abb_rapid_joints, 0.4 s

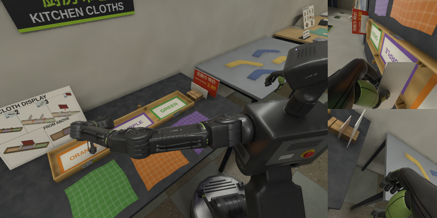R joints 102 79 -81 132 -100 76 -136, 396 -269 205, 0 1 -100, 98 19 0, 51, tips 14 14 124, 21 80 125, 4 80 125, -12 81 122, -27 83 110. L joints 58 95 -78 40 160 -80 -150, 324 728 104, 60 22 -77, -35 94 0, 0, tips 16 -38 124, 22 -52 126, 4 -51 125, -12 -49 122, -28 -49 109. Torso joints 351. Base. Camera -306 500 764, 74 -11 -66, -16 -99 -2
T_ROB_R: MoveAbsJ [101.6,79.3,-81.4,131.9,-99.6,75.6,-136.2], vmax, fine, tool0;
T_ROB_R: g_MoveTo 51.5;
T_ROB_R: Set_thumb [14.5,13.8,124.3];
T_ROB_R: Set_index [21.0,80.2,125.3];
T_ROB_R: Set_middle [4.0,80.4,125.3];
T_ROB_R: Set_ring [-12.4,81.0,121.7];
T_ROB_R: Set_little [-27.4,83.3,109.6];
T_ROB_L: MoveAbsJ [57.9,94.6,-78.5,40.1,160.5,-79.9,-149.8], vmax, fine, tool0;
T_ROB_L: g_MoveTo 0.0;
T_ROB_L: Set_thumb [15.9,-37.6,124.3];
T_ROB_L: Set_index [22.0,-51.8,126.0];
T_ROB_L: Set_middle [3.6,-51.0,124.6];
T_ROB_L: Set_ring [-12.4,-49.0,121.8];
T_ROB_L: Set_little [-28.0,-49.1,109.3];
Set_torso [351.0];
Set_base [0.0,0.0,0.0];

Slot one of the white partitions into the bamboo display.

T_ROB_R: Set_thumb [14.6,13.6,124.3];
T_ROB_R: Set_index [21.0,80.8,125.2];
T_ROB_R: Set_middle [4.1,80.6,125.0];
T_ROB_R: Set_ring [-12.5,81.3,121.7];
T_ROB_L: MoveAbsJ [56.7,95.1,-81.5,41.7,164.2,-77.5,-152.9], vmax, fine, tool0;
T_ROB_L: Set_thumb [15.0,-55.0,117.9];
T_ROB_L: Set_index [19.9,-40.4,121.2];
T_ROB_L: Set_middle [3.9,-48.0,123.2];
T_ROB_L: Set_ring [-11.9,-46.5,120.7];
T_ROB_L: Set_little [-27.9,-49.0,109.3];
Set_base [0.1,0.2,0.0];
